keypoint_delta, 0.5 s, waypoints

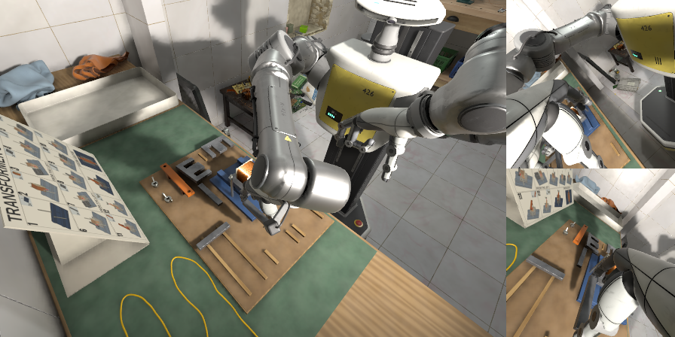R 25 497 314, -2 100 1, -62 -2 79, 63, tips 10 -3 134, 17 105 136, 7 48 68, -11 47 60. L 247 358 369, -1 100 0, 55 1 -83, 103, tips 9 9 133, 26 -111 135, 7 -111 135, -11 -44 71. Base. Camera 602, 2 74 68, 100 -3 0

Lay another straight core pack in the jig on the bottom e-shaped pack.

R502483546454500500548500505t500513502i500488502m500500500r500499500 L500500500503500496498500504t500500500i500500500m500500500r500501500 B500500500
